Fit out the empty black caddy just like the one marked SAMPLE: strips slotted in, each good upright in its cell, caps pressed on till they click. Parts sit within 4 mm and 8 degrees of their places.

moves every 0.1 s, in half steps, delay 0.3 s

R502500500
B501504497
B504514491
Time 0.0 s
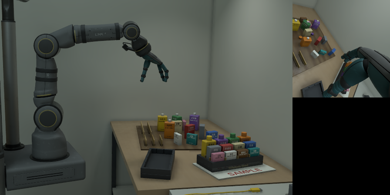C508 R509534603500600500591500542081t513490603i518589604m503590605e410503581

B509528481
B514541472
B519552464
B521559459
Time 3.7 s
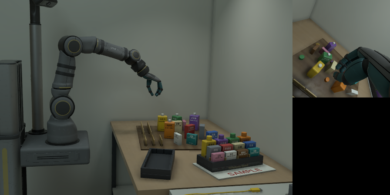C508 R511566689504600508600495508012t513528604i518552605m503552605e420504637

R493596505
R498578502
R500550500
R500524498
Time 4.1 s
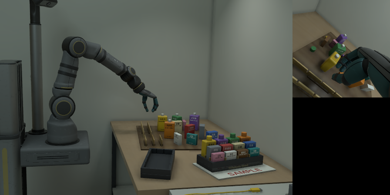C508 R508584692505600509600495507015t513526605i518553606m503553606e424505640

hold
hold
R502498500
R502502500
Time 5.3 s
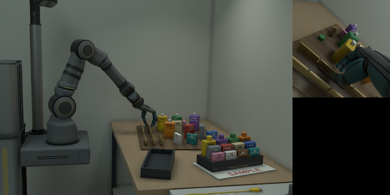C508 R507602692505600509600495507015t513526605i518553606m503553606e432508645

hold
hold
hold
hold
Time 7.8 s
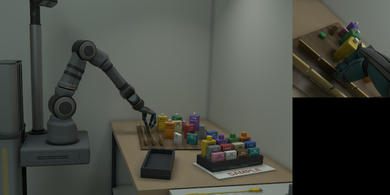C508 R508603692505599509600495506000t513531605i518543606m503544605e432508645

R502470500
R502484500
hold
hold
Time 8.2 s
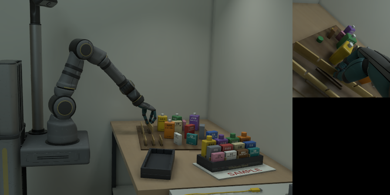C508 R507596692505599509600495507000t512531604i518543606m503545605e429506642

R502476498
R503452495
R514428482
R525422462500504500500
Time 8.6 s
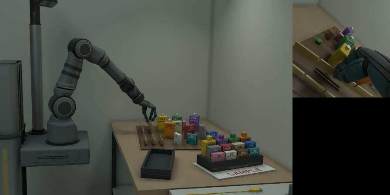C508 R507595692505599509600495507000t512531604i518543606m503545605e429506642

R543430433500506500500
R556442411500508500500
R561458392500508500500
R560470382500508500500
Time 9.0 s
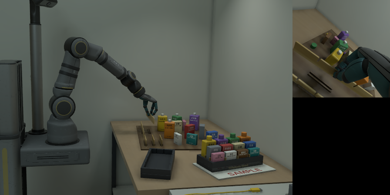C508 R510584688505599509600494505000t512531604i518543606m503545605e424504638

R553478375498508500500
R549484374498510500500
R542488371498510498500
R536492370498508498500
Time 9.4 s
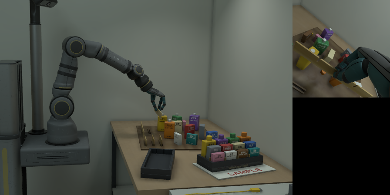C508 R519577673505599509600495501000t512531604i518543606m503545605e423504636

R529494366498508498500
R523496365498508500500
R517500364500508500500t502504499m500498499
R511502365500508500500
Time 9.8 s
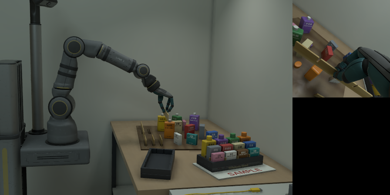C508 R527575649506600508600494495000t512531604i518543606m503545605e425504633

R505504364498508500500
R499504365498508500500
R491508366498508500500
R487510367498508498500
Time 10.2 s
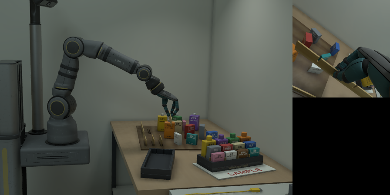C508 R530575625507600507599494490000t513531605i518543606m503544605e427505629

R479516370498508498500
R475520370498510500500
R468528373498510500500
R464536378498510500500
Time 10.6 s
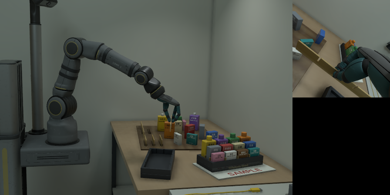C508 R529576605507600506599494486000t513531605i518543606m503544605e429506625

R462546392498508500500
R465556410498508500500
R473562437
R482560460500504500500
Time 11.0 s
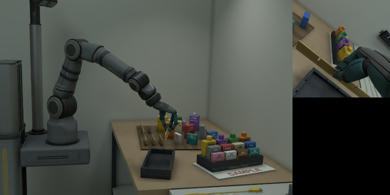C508 R524580583507600505598494481000t513531605i518543606m503544605e431507619

R491542481500502500500
R497522492
hold
hold
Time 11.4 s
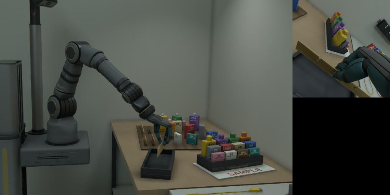C508 R518591570508600504597494477000t513531605i518543606m503544605e433510612

Rt500504499
hold
hold
R502498502
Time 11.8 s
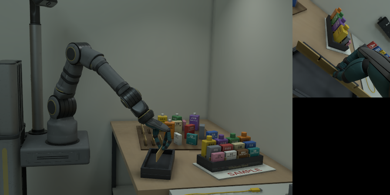C508 R518593569508600504597494477000t513531605i518543606m503544605e433510612

hold
R502500502
R500500502
hold
hold
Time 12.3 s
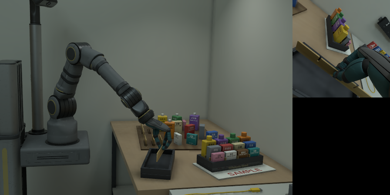C508 R518593570508600504597494477000t513531605i518543606m503544605e433510612

hold
R500506498502494500500
R499510496504490499500
R499510496504490499500
R502508498
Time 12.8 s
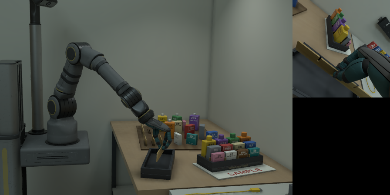C508 R518593570508600504597494477000t513531605i518543606m503544605e433510612

hold
R500504500
R500508500
R500512502
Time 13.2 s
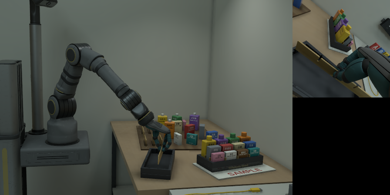C508 R518595569508600506598494482000t513531605i518543606m503544605e434511609

R500512502
hold
R500502500
hold
